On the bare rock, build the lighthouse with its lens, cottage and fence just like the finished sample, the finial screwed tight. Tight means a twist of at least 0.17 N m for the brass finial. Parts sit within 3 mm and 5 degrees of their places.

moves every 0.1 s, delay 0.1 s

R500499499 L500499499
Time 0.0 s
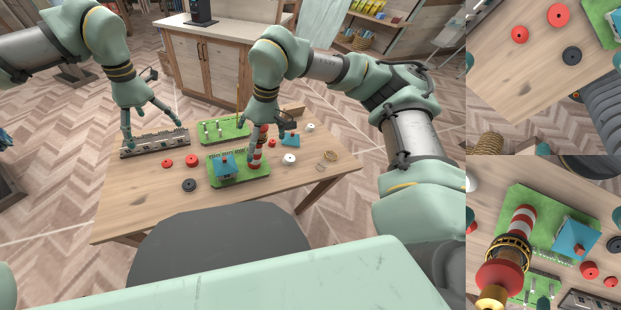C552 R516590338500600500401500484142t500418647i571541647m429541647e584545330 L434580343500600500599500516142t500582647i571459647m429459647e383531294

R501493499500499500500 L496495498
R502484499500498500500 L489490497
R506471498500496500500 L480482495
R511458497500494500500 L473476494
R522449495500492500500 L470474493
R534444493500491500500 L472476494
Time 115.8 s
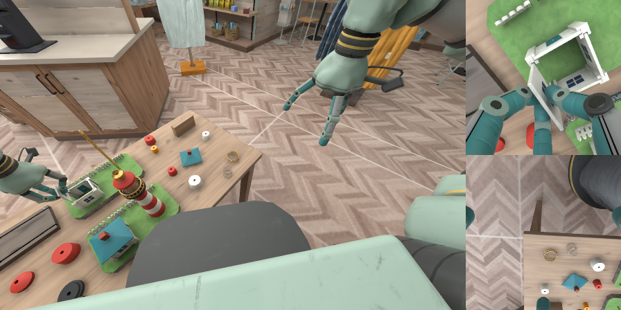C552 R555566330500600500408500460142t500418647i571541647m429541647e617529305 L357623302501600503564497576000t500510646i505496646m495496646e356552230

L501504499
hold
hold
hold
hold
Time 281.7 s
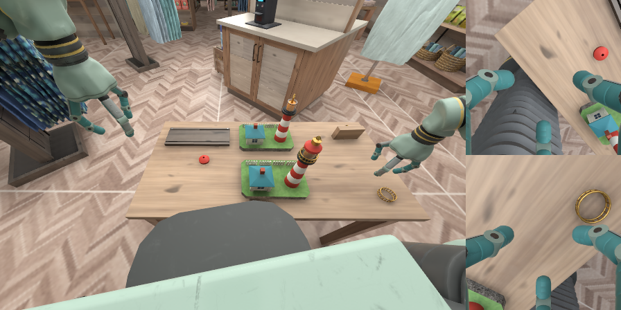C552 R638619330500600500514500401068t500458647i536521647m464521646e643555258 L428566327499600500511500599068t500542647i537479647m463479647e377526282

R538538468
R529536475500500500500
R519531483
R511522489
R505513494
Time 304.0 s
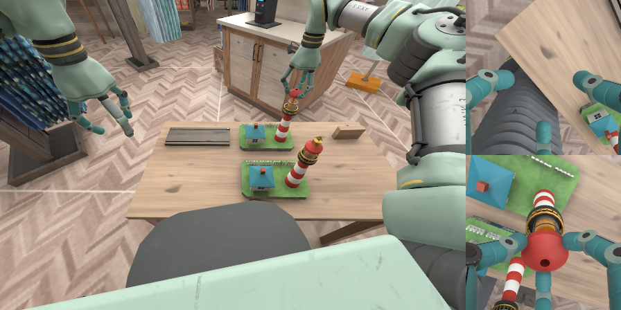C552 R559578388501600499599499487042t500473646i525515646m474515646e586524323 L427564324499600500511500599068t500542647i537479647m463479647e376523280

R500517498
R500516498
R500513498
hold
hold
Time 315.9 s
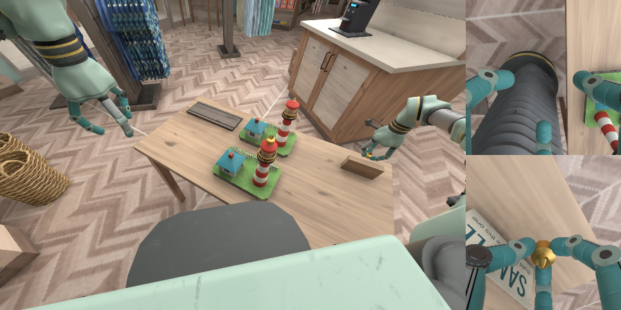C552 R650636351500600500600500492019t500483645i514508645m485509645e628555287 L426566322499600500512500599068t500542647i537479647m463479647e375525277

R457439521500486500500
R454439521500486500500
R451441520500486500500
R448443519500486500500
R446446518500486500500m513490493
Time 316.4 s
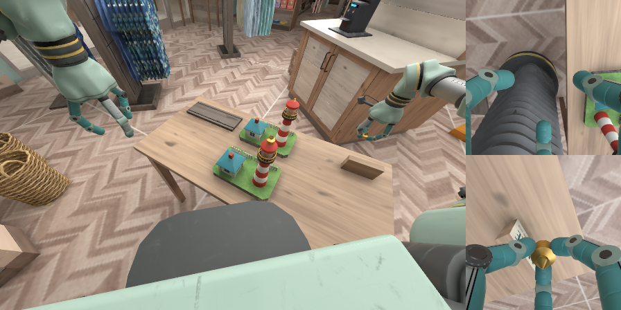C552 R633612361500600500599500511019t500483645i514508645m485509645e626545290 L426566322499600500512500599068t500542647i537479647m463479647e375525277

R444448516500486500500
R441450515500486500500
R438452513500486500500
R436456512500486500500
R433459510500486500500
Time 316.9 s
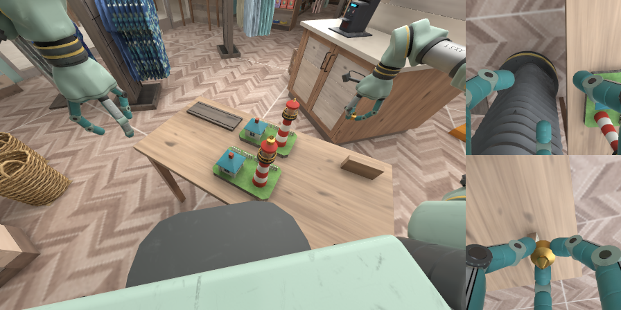C552 R612593368500600500596500529019t500482645i514508645m484508645e620535297 L426566322499600500512500599068t500542647i537479647m463479647e375525277

R431464509500486500500
R429467508500486500500
R428473507500486500500
R428478506500487500500
R433485506500487500500
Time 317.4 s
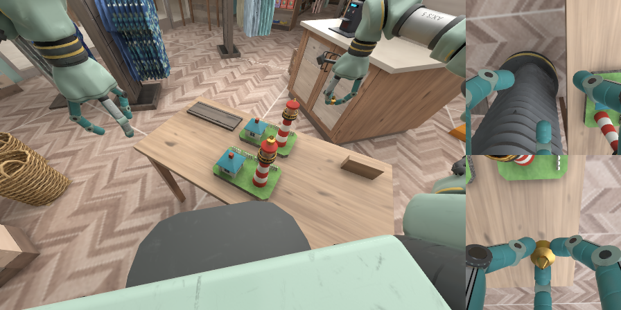C552 R589581372500600500589500545019t500482645i514508645m484508645e609527305 L426566321499600500512500599068t500542647i537479647m463479647e375525277

R440491506500488500500
R452496505500490500500
R463498505500493501500
R477499503
hold
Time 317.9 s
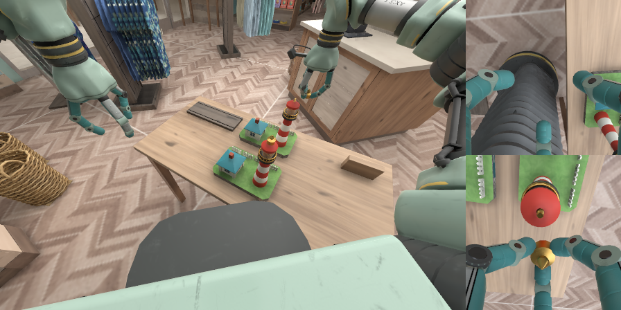C552 R566576375501600500581500558019t500482645i514508645m484508645e598523312 L427566321499600500512500599068t500542647i537479647m463479647e376525277

Rt500511495i489494495
hold
hold
hold
hold
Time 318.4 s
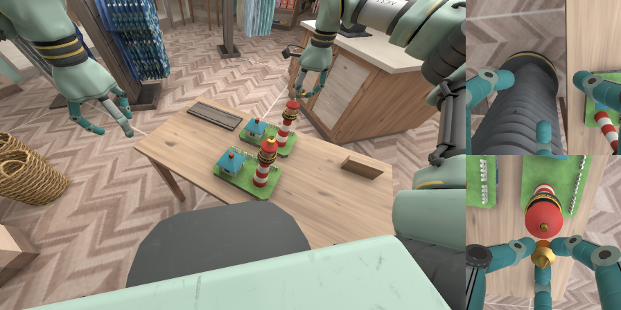C552 R561576375500600500580500560019t500483645i514508645m484508645e596523314 L426566321499600500512500599068t500542647i537479647m463479647e376525277

R501499498
hold
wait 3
R495500501
R490501503
R487503504500500501500
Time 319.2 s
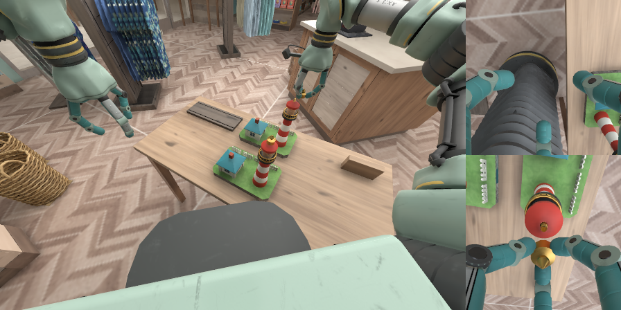C552 R562576375500600500580500560019t500483645i514508645m484508645e596523314 L426566321499600500512500599068t500542647i537479647m463479647e376525277

R488504504
R492504502
R496505501501499501500
R498505500
R500505499
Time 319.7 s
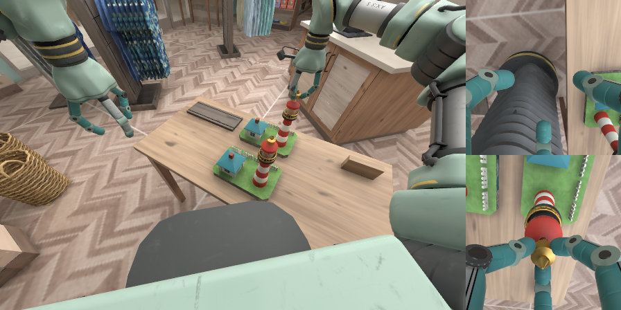C552 R558578377499600499580501560019t500482645i514508645m484508645e593525316 L427566321499600500512500599068t500542647i537479647m463479647e376525277

R500505498500500500500
R500504498
R500503498
R500502499i489493494m513489492
hold
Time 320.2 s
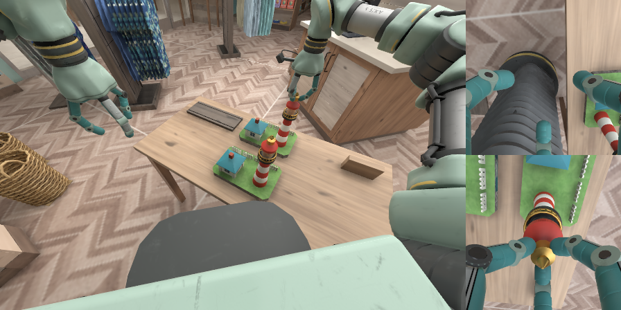C552 R558581377499600500580501561019t500482645i514508645m484508645e594526316 L426566321499600500512500599068t500542647i537479647m463479647e376525277

hold
hold
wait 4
R500500498500522500500
R500500498500544500500t499512494m513490492
R500500498500563500500
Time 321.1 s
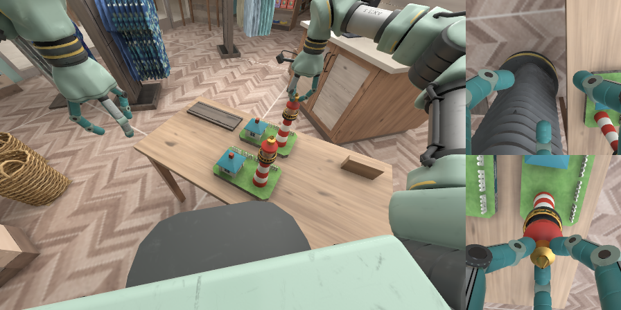C552 R560581382499600500584501554019t500482646i515507645m484508645e596526320 L428566325499600500511500599068t500542647i537479647m463479647e378525280

R500500499500570500500
R500500499500573500500
R500499498500574500500t499512494i489495494
R500500498500575500500
R500500499500575500500
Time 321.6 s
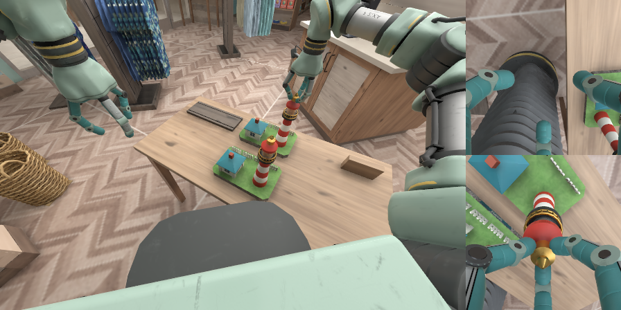C552 R560581382499600501594501467018t500483645i515508645m485508645e597528321 L428566325499600500511500599068t500542647i537479647m463479647e378525281

R500500499500575500500
R500499499500575500500
R500499499500575500500
R500499499500575500500
R500499499500575500500
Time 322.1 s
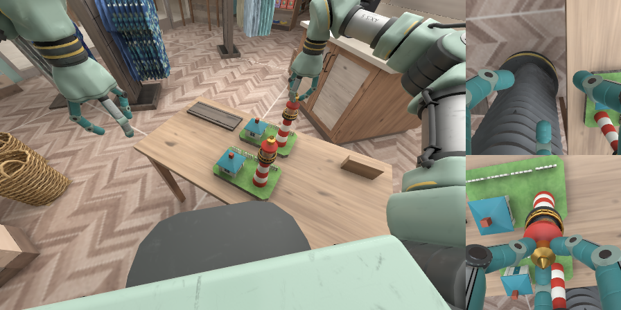C552 R560581382500600501525501403018t500483645i515508645m485509645e597531321 L428566325499600500511500599068t500542647i537479647m463479647e378525281

R500499499500575499500
R500500499500575499500
R499499499500575500500
R499499499500574500500
R500500499500574500500e495514505
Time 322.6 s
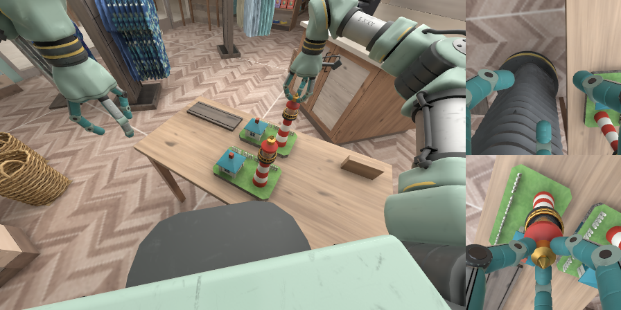C552 R560581382501600500433501425018t500483645i515508645m485509645e596533322 L428566325499600500511500599068t500542647i537479647m463479647e378525281

R500499499500574500500t499511495i488495495m512488492
R500500499500575500500
R500499500500575500500
R500500500500575500500
R500500500500575500500
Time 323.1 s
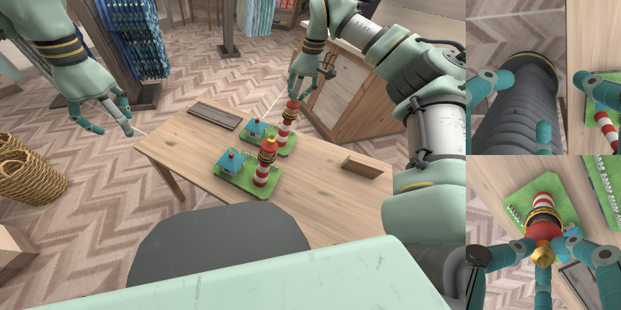C552 R560581382501600499401501513019t500483645i515508645m485508645e596538323 L428566325499600500511500599068t500542647i537479647m463479647e378525281

R500500500500575500500e496506503
R500500500500575500500
R500500499500571500500
R500500499500553500500
hold
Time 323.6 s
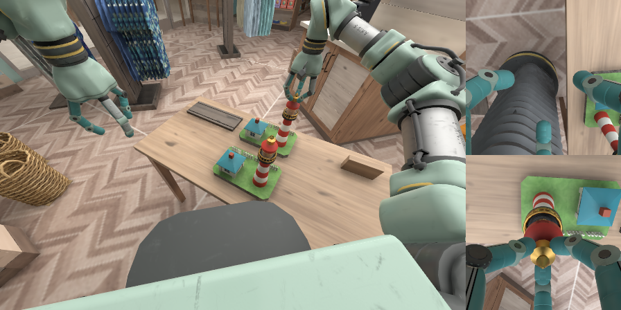C552 R559581382499600499454501589018t500482645i515508645m485508645e595541324 L428566325499600500511500599068t500542647i537479647m463479647e378525281

hold
Rt499511495i489497495m512488492
hold
Rt499512494
Rt499509496i492497496m510491494
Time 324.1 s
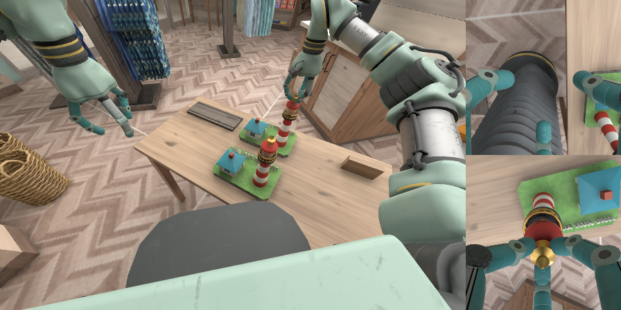C552 R559581382499600499472501596019t500482646i515508645m485508645e595542324 L428566325499600500511500599068t500542647i537479647m463479647e378525281

Rt500503499i497499499m503497499
Rt500499500i501500500m499500500
Rt500498500i502501500m498501500
R501500499t500498500
hold
R500499499500496500500
R500498499500478500500
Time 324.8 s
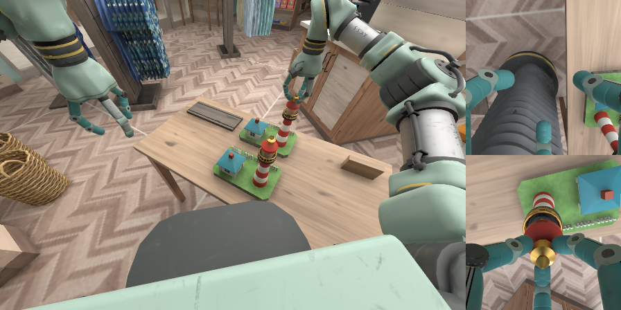C552 R558582377499600499472501596024t500479646i517509646m482509645e593542320 L427566321499600500512500599068t500542647i537479647m463479647e376525277

R500498499500455500500
R500498499500437500500
R500498498500427500500
R500498498500424500500
R500498498500423500500
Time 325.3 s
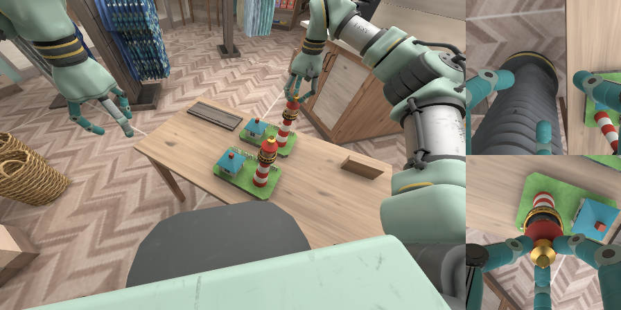C552 R558582377500600498427501568024t500479646i517510646m482509645e593539319 L426566321499600500512500599068t500542647i537479647m463479647e376525277

R500499498500423500500
R500499499500423500500
R500499499500422500500
R500499499500422500500
R500498498500422500500
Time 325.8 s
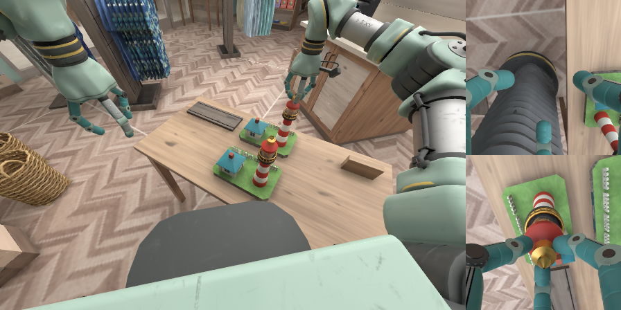C552 R558582377502600499406501465025t500479646i518510646m482509645e594534318 L426566321499600500512500599068t500542647i537479647m463479647e376525277

R500498498500422501500
R500498498500422501500
R500499499500423501500
R500499499500423500500
R500499499501423500500i501501500m499501500
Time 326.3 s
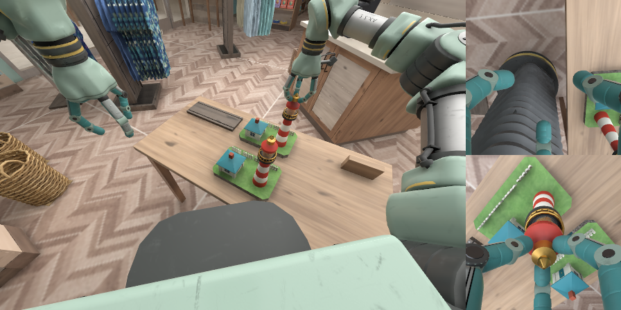C552 R558582377501600500481501402025t500479646i517509646m482509645e594531317 L426566321499600500512500599068t500542647i537479647m463479647e376525277

R500498499501422500500
R500498498500422500500
R501498498500422500500t500499500i501501500
R500499498500422500500i501501501m499501501
R500499499500422500500
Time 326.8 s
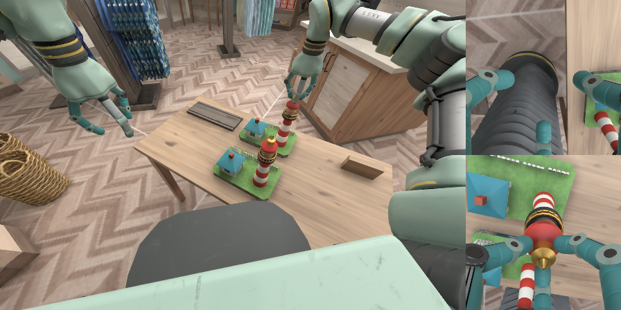C552 R558582377500600501574501432027t500479646i518511646m481510645e594528316 L426566321499600500512500599068t500542647i537479647m463479647e376525277

R500499499500422500500t500499501m499501501
R500498499500422500500i501500500
R500499498500423500500m500501500
R500498499500423501500
R500498499500423500500
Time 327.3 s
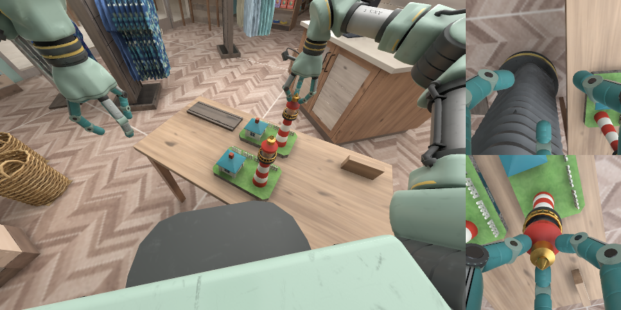C552 R558582377499600501599501517029t500478647i520511646m480511646e594525315 L426566321499600500512500599068t500542647i537479647m463479647e376525277

R500498499500422500500
R500499499500426500500
R500499498500444500500
hold
hold
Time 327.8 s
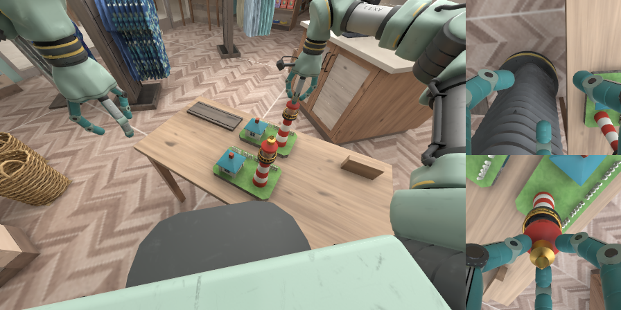C552 R558582377499600499542501591029t500477647i520511646m480511646e593523315 L426566321499600500512500599068t500542647i537479647m463479647e376525277

R500498499500495500500
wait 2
R500499498
R500499498
Rt500505499i497499500m503498500
Ri496498500m504498500
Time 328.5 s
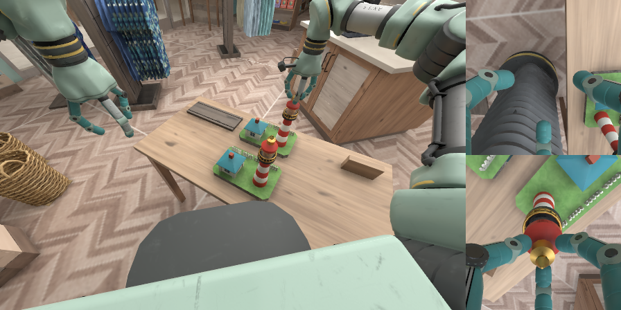C552 R558582377499600499529501596029t500477647i520511646m480511646e593523315 L426566321499600500512500599068t500542647i537479647m463479647e376525277

Rt500505500
Rt500499500i496498500m504498500
Ri496498500m501499500
Ri498499500m499500500
Rt500507498i494497497m506496497
Rt500511496i490494494m511494494
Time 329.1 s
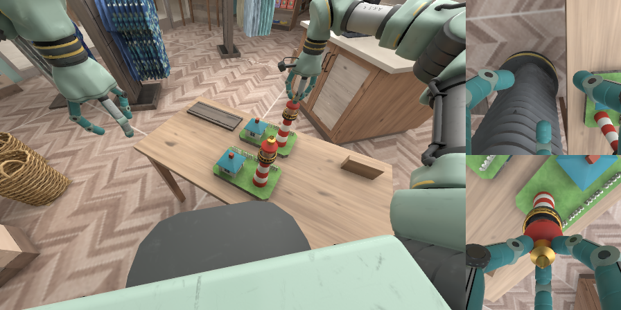C552 R558582377499600499530501596023t500479647i516509647m483510647e593523315 L426566321499600500512500599068t500542647i537479647m463479647e376525277

R500499498500504500500i491495495m511494495
R500499499500523500500t500510496i490494494m511494494
R500498499500545500500i489494494
R500498499500563500500
R500498499500572500500
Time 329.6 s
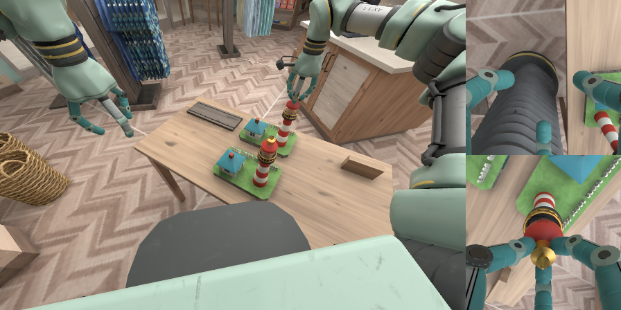C552 R558582377499600499553501585019t500482646i515508646m485509646e593523316 L426566321499600500512500599068t500542647i537479647m463479647e376525277

R500499499501576500500m511494494
R500498499501577500500t500511495i487493493m513493493
R500498499501578500500t500512494i485492492m515492492
R500498499500578500500t500513494
R500498499500578500500
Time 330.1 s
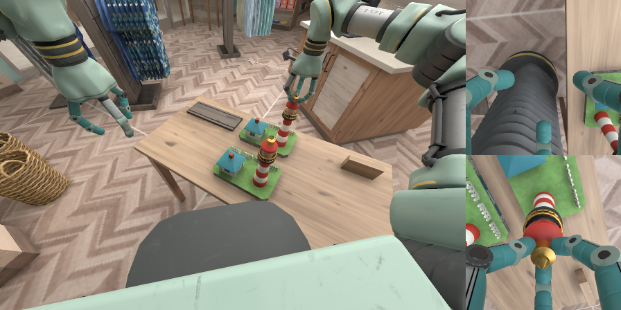C552 R560582382499600501599501514019t500482646i515508646m485509646e596525320 L428566325499600500511500599068t500542647i537479647m463479647e378525281

R500498499500578500500e497509505
R500498499500578500500
R500499499500578500500
R500498499500578500500
R500498499500578500500
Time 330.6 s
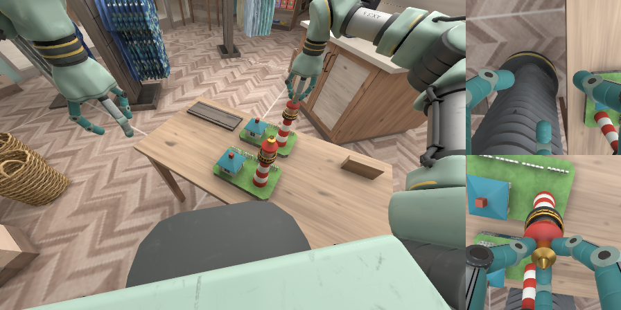C552 R558582377500600501555501416019t500483646i514509646m485509646e595528316 L427566321499600500512500599068t500542647i537479647m463479647e376525277

R500498499500578500500
R500498499500578500500i485491491m516491491
R500498499500578500500
R500499499500578500500
R500498499500578499500
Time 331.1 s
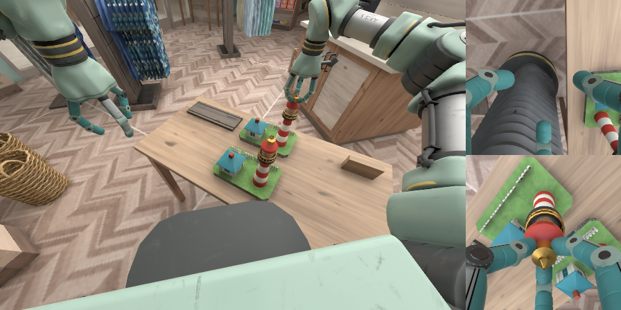C552 R558582377501600501458501409019t500483646i515509646m485510646e595530317 L427566321499600500512500599068t500542647i537479647m463479647e376525277

R500498499500578500500
R500498499500578500500
R500499499500578500500
R500498499500578500500
R500499499500577500500e494514507
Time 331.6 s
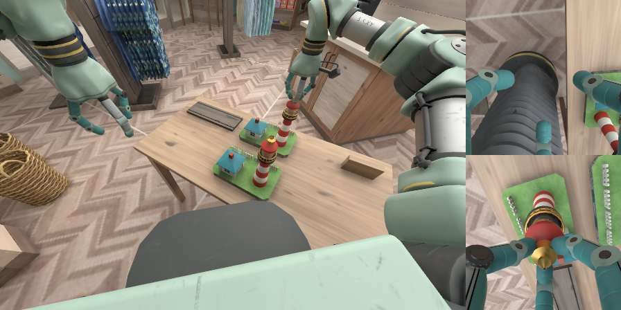C552 R558582377501600499401501489019t500483646i515509646m486510646e594533318 L427566321499600500512500599068t500542647i537479647m463479647e376525277

R500498498500577500500
R500499499500577500500
R500498499500578500500i483493491m514492492
R500498499500574500500
R499498499500556500500
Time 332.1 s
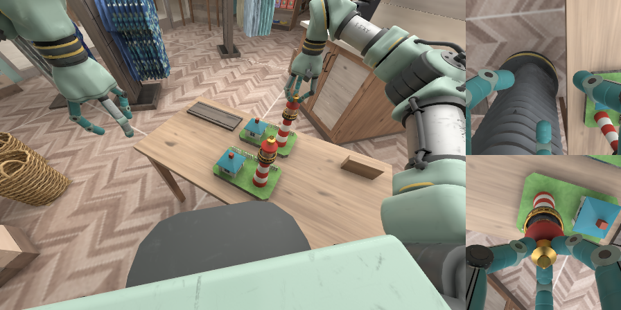C552 R558582377500600498438501578018t500483646i516509646m486509646e594538319 L426566321499600500512500599068t500542647i537479647m463479647e376525277

hold
hold
hold
hold
hold
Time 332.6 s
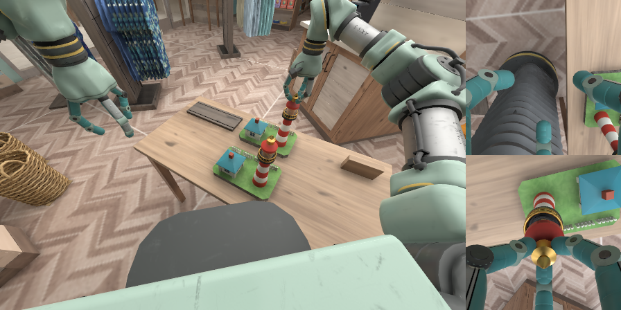C552 R558582377499600498472501596018t500483646i515509646m486509646e593541319 L426566321499600500512500599068t500542647i537479647m463479647e375525277

Rt500509496i487495494m511494495
Rt500503498i495498498m504498498
Rt500499500i501500500m499500500
Rt500498500i502501500m498501500
Rt500498500i503502500m498502500
R500499498t500498500m498502500
R500499498
hold
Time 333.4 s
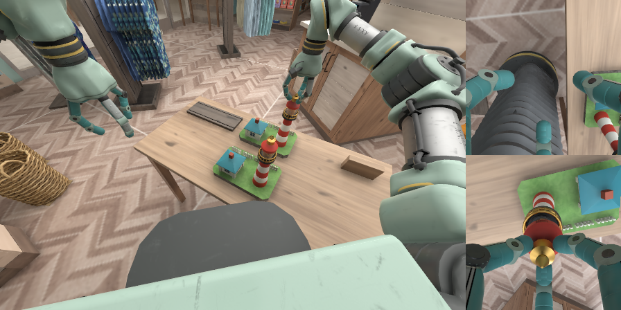C552 R558582377499600499472501596025t500479647i518510646m483511646e593540319 L426566321499600500512500599068t500542647i537479647m463479647e376525277

R500499498500497500500i501501500m499500500
R500499499500478500500t500499500m499500500
R500499499500455500500m498500500
R500498499500437500500
R500498498500427500500
R500498498500424500500
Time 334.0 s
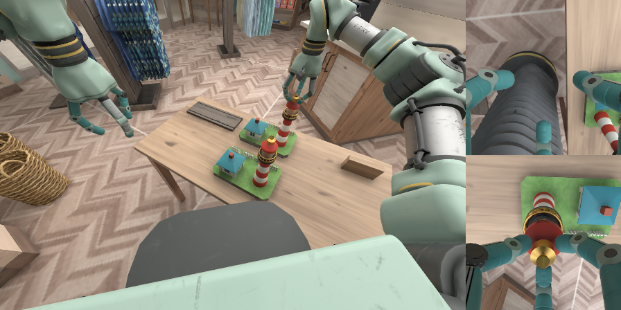C552 R558582377500600498442501581029t500478647i520511646m481511646e593539319 L426566321499600500512500599068t500542647i537479647m463479647e376525277

R500498498500423500500
R500499498500423500500
R500499499500423500500
R500499499500422500500
R500498499500422500500
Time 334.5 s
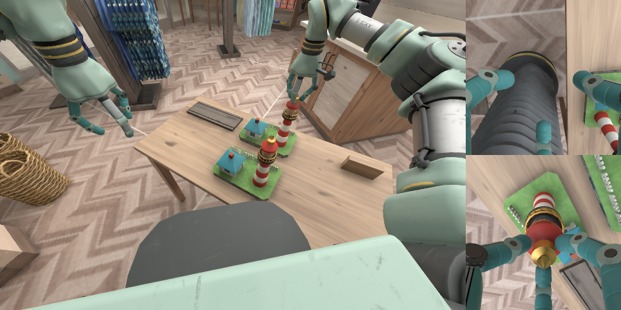C552 R558582377501600499400501495029t500477647i520511646m480512646e594534318 L426566321499600500512500599068t500542647i537479647m463479647e376525277

R499498498500422500500
R500498498500422500500
R500499498500422501500
R500499499500423501500
R500499499500423500500
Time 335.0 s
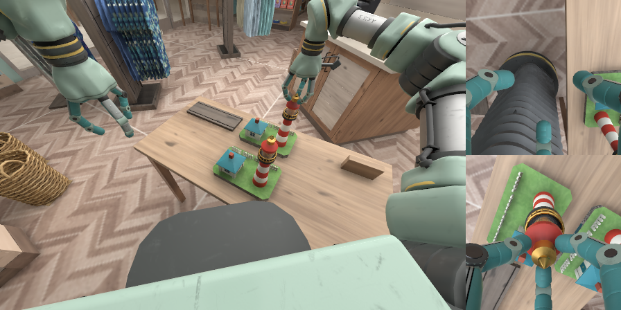C552 R558582377502600500453501412029t500477647i520511646m480512646e594530317 L426566321499600500512500599068t500542647i537479647m463479647e376525277

R500499499500423500500
R500498498501422500500
R500498498500422500500
R500498498500422500500
R500499498500422500500
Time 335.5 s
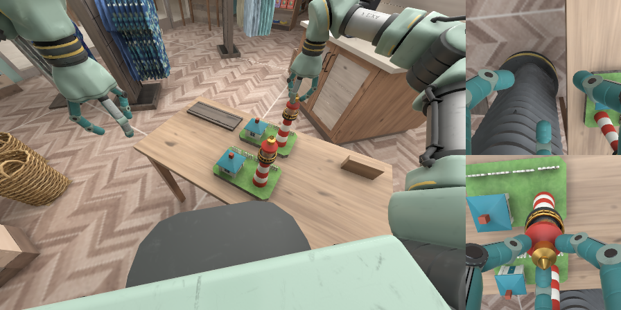C552 R558582377500600501550501413029t500477647i520511646m480512646e595528316 L426566321499600500512500599068t500542647i537479647m463479647e376525277

R500498499500422500500
R500499499500422501500
R500499499500422500500
R500498499500423500500
R500498499500423500500
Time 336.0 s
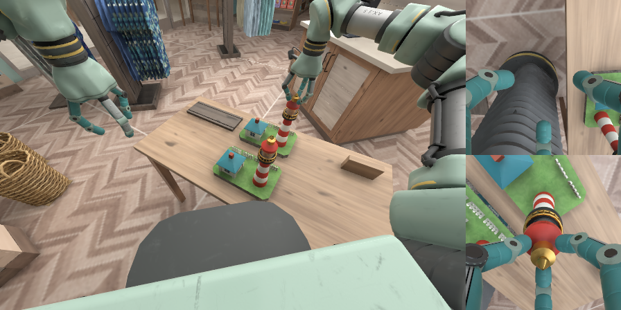C552 R558582377499600501600501497029t500477647i520511646m480512646e594525315 L426566321499600500512500599068t500542647i537479647m463479647e376525277

R500498499500423500500
R500499499500422500500
R500499498500426500500
R500499498500444500500
hold
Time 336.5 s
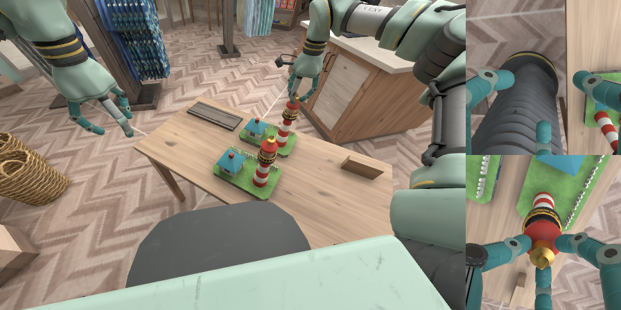C552 R558582377499600500556501583029t500477647i520511646m480512646e593523315 L426566321499600500512500599068t500542647i537479647m463479647e376525277

hold
hold
hold
hold
Rt500504500i497498500m503498500
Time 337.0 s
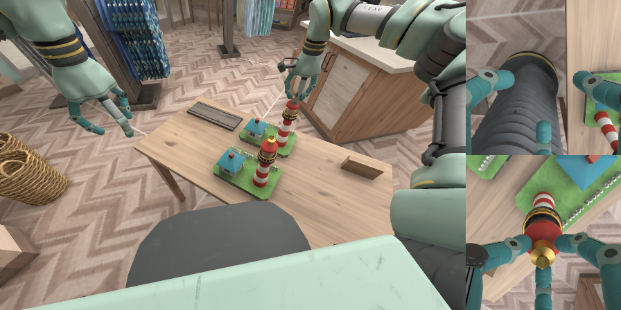C552 R558582377499600499530501595029t500477647i520511646m480512646e593523315 L426566321499600500512500599068t500542647i537479647m463479647e376525277

Rt500505500i496498500m504498500
Rt500505500i496498500
Ri496498500m504498500
Rt500499500i496498500m501499500
Rt500503499i497498499m503498499
Rt500509496i491495495m509494495
